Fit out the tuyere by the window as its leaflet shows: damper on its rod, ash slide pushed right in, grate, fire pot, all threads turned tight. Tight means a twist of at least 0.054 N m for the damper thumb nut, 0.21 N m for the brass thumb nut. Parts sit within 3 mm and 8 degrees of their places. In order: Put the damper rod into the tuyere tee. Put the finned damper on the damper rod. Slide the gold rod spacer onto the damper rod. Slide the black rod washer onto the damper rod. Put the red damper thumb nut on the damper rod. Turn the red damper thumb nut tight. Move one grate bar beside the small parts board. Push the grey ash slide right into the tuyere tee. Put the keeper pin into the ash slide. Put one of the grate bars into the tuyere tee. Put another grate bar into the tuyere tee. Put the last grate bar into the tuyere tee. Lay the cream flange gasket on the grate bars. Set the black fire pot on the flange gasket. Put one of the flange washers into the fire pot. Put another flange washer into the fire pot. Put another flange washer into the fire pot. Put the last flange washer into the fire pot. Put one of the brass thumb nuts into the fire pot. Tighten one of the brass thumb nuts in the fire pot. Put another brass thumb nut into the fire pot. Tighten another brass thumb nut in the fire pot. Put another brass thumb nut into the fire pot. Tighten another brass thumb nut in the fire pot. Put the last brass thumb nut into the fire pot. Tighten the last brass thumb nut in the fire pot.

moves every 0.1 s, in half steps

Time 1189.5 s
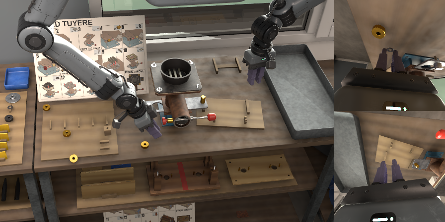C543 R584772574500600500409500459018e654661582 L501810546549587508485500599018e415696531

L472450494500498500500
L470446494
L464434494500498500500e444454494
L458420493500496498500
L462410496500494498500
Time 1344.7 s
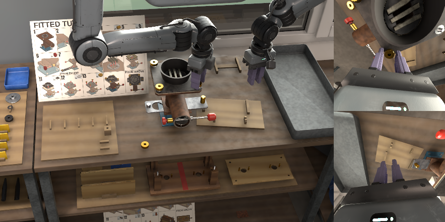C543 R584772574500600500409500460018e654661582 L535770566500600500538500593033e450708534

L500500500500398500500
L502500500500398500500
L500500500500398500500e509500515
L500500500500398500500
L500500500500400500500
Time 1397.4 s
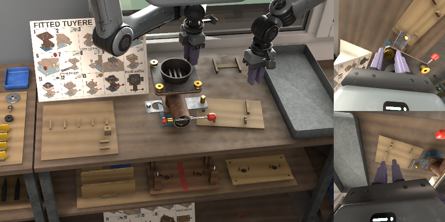C543 R584772574500600500409500460018e654661582 L530770598500600500552500414033e467708544

L498498500502400500500
L500500500502400500500
L500500502500400500500
L500500500500398500500
L500500498500400500500
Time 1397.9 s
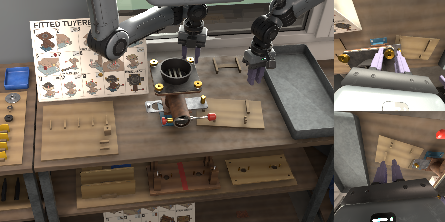C543 R584772574500600500409500459018e654661582 L530770598500600500599500486033e463709541

L500500500500400500500
L500500500502400500500
L500498500502400500500
L500498500500400500500
L500500500500400500500
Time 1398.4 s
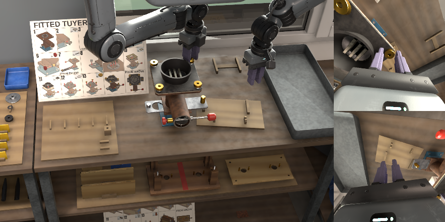C543 R584772574500600500409500459018e654661582 L530770598500600500560500580033e462709539

L500500500500398500500
L500500500500400500500
L500500500500400500500
L500500500500400500500
L500500500500400500500
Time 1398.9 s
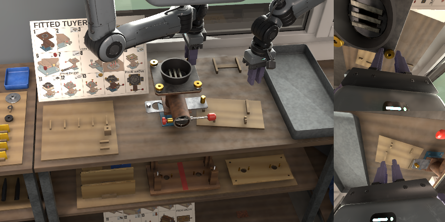C543 R584772574500600500409500459018e654661582 L529770598500600500466500594033e462709540

L500500500500400500500
L500500500500400500500e515498513
L500500500500398500500
L502500500500398500500
L500500500500400500500
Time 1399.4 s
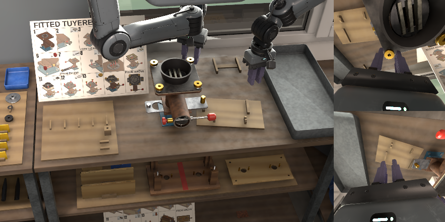C543 R584772574500600500409500459018e653661582 L529770598501600500403501524033e466708542

L500498500500404500467
L500500500500422500500
L500500502500444502500
L502500500500470500500
L500500502500492500500
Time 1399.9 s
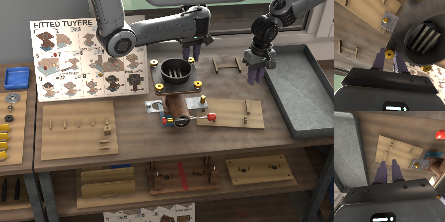C543 R584772574500600500409500459018e653661582 L530770598500600500408500461027e469708544

hold
hold
hold
hold
L500502500500522500500
L500502500500546500500
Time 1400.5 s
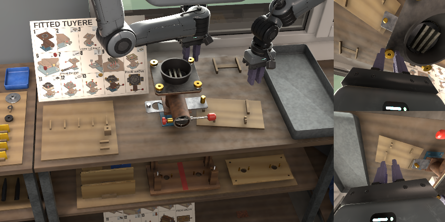C543 R584772574500600500409500459018e653661582 L530770598500600500407500463027e469708544

L500502500500572500500
L500502500500592500500
L500502500500600500500
L500502500500602502500
L500502500500602502500
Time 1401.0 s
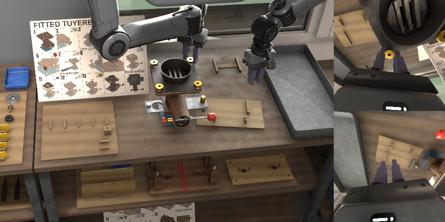C543 R584772574500600500409500459018e653661582 L530770598500600500412500548027e464708541

L500502500500602500500
L500502500500602500500
L500502500502602500500
L500502500502602500500
L500502500500602500500
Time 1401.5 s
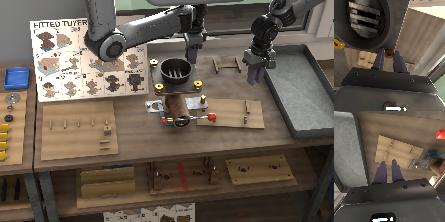C543 R584772574500600500409500460018e653661582 L530770598500600500490500599027e462709539

L500502500500600500500
L500502500502602500500
L500502500502602500500
L500502500500602500500
L500502500500602500500
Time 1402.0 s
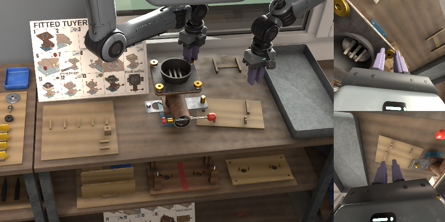C543 R584772574500600500409500460018e653661582 L530770598500600500576500565027e462709539

L500502500502602500500
L500502500502602500500
L500502500500602500500e504500504
L500502500500602500500
L500502500500602500500
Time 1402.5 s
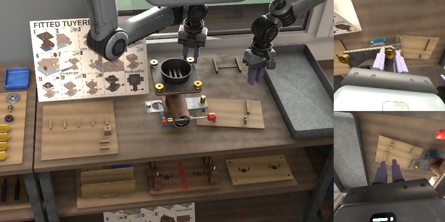C543 R584772574500600500409500459018e653661582 L530770598500600500597500474027e464709541

L500502500500602500500
L500502500500598500500
L500500500500580500500
L500500500500560502500
L500500500500532502500
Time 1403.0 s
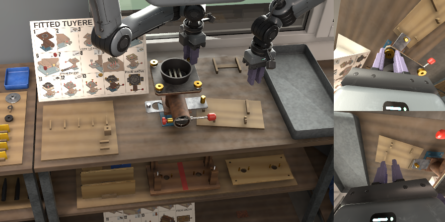C543 R584772574500600500409500460018e654661582 L530770598500600501549500413028e466708545

L500500500500510500500
hold
hold
L500500500500522500500
L500500500500542500500
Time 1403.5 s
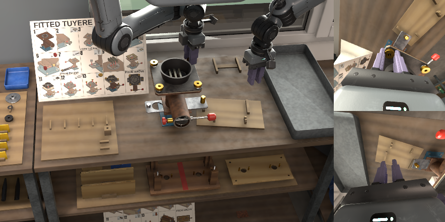C543 R584772574500600500409500459018e654661582 L529770598500600501539501408027e467708546

L500500500500530500500
hold
L500500500
hold
L500500500500504500510
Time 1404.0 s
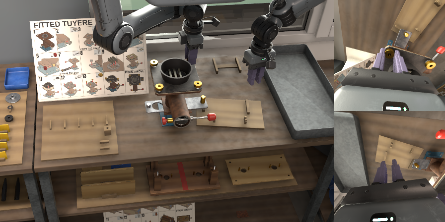C543 R584772574500600500409500459018e654661582 L529770598500600501527501404026e467708547

L500500500500502500506
hold
hold
hold
hold
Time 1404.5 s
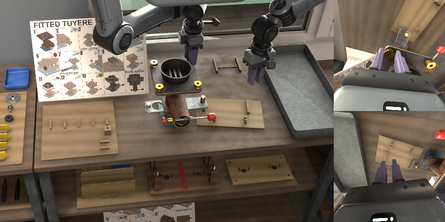C543 R584772574500600500409500460018e654661582 L529770598500600501527500404032e467708547

hold
hold
R500496500 L500496500e500496494
R500482500e500482500 L500482500e500482494
R500466500e500466500 L500468500e500466498
R500460502e500460500 L502460502e500460500
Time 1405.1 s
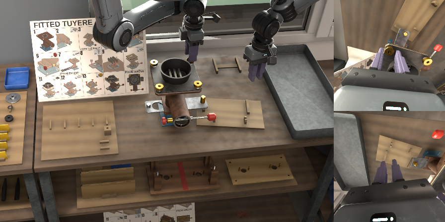C543 R584766574500600500409500460018e654657582 L530765598500600500527500404032e467704546

R500466500e498464500 L500464500e498460502
R500478498e498476500 L498478498e498472502
L498492500e500490502
Le502500498
hold
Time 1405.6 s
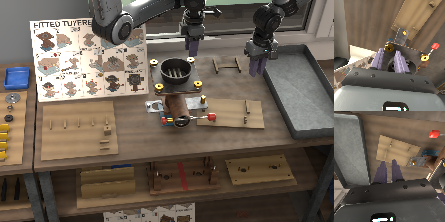C543 R584762574500600500409500459018e653652582 L529761598500600501527500404032e467699546

hold
hold
R500500500500500500540 L500486500
R500500500500500500540 L496472498500498500500
R500500500500500500540 L483462487500488500500
R500500500500500500540 L465458478500478500513
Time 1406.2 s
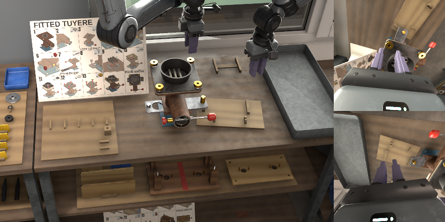C543 R584762574500600500409500460026e653651582 L528755597501600501530500405032e471699539

R500500500500500500540 L452464469498472500500
R500500500500500500530 L448472467498468500525
L446474466500466502500
L446474468500466502516
L452478471500470500500
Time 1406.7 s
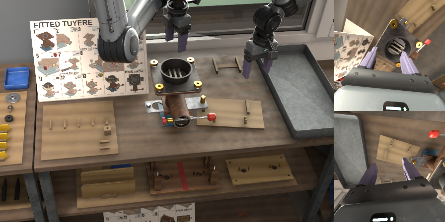C543 R584762574500600500409500460070e654651582 L514747589501600500557500418067e473696518

L460482475500474502503
L471486482500482502500
L485492491500490500500
L492498495500494500500
hold
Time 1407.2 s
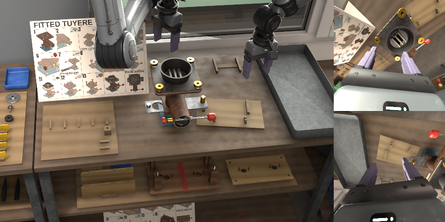C543 R584762574500600500409500460070e654651582 L506743585501600500569500428070e472694510

hold
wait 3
R502500500
hold
hold
hold
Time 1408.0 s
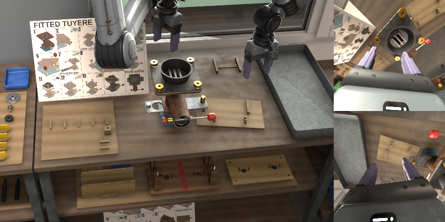C543 R585762574500600500409500459070e654651582 L506743585500600500569500428070e472694510

hold
hold
hold
hold
hold
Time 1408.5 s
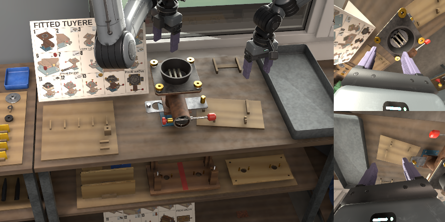C543 R585762574500600500409500459070e654651582 L506743585500600500569500428070e472694510

done
